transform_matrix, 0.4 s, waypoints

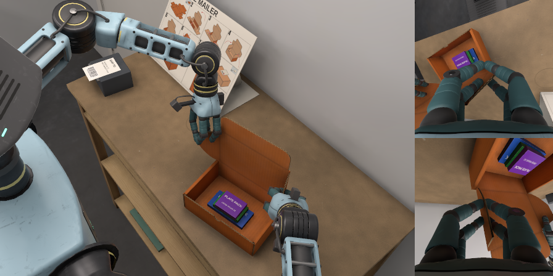R 542 -154 150, 48 53 -70, -61 77 17, 0, tips 19 -6 129, 19 7 130, -19 7 131, -19 -5 130. L 494 97 185, -21 -22 -95, 22 94 -26, 0, tips 19 7 130, 19 -6 131, -19 -8 131, -19 12 132. Base. Camera 83 -454 1018, 39 50 -77, 79 -61 0
right matrix: -0.631 -0.612 0.477 0.542 -0.344 0.772 0.535 -0.154 -0.695 0.173 -0.698 0.150; gripper: 0.000; thumb: 0.019 -0.006 0.129; index: 0.019 0.007 0.130; middle: -0.019 0.007 0.131; ring: -0.019 -0.005 0.130
left matrix: -0.954 0.216 -0.206 0.494 0.259 0.941 -0.216 0.097 0.147 -0.259 -0.954 0.185; gripper: 0.000; thumb: 0.019 0.007 0.130; index: 0.019 -0.006 0.131; middle: -0.019 -0.008 0.131; ring: -0.019 0.012 0.132
base: 0.000 0.000 0.000

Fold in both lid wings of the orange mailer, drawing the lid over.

right matrix: -0.606 -0.402 0.686 0.526 -0.032 0.874 0.484 -0.136 -0.795 0.271 -0.543 0.142; thumb: 0.019 0.014 0.117; index: 0.019 -0.027 0.106; middle: -0.019 -0.026 0.106; ring: -0.019 0.026 0.106
left matrix: -0.991 -0.122 0.055 0.476 -0.134 0.887 -0.442 0.066 0.005 -0.445 -0.895 0.170; thumb: 0.018 -0.016 0.117; index: 0.019 0.026 0.106; middle: -0.019 0.025 0.107; ring: -0.019 -0.028 0.105
base: 0.000 0.000 -0.001
